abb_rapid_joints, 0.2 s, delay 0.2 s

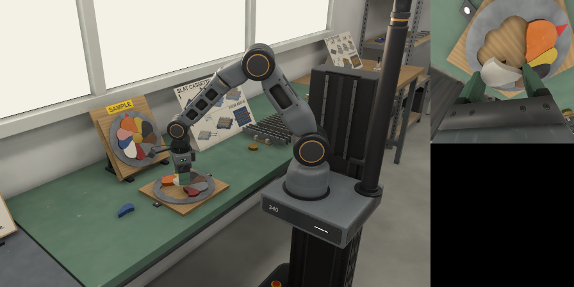R joints 58 27 110 -1 43 -23, 288 -365 82, -1 -1 -100, -56 -83 1, 72. Torso joints 514. Base. Camera 1081 493 755, -68 -60 -43, -66 76 -2
MoveAbsJ [57.8,27.0,110.0,-0.9,42.9,-23.3], vmax, fine, tool0;
g_MoveTo 72.0;
Set_torso [514.5];
Set_base [0.0,0.0,0.0];

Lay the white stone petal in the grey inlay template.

MoveAbsJ [55.3,30.3,109.5,-0.5,40.0,-25.8], vmax, fine, tool0;
g_MoveTo 53.9;
Set_base [0.1,0.0,0.0];
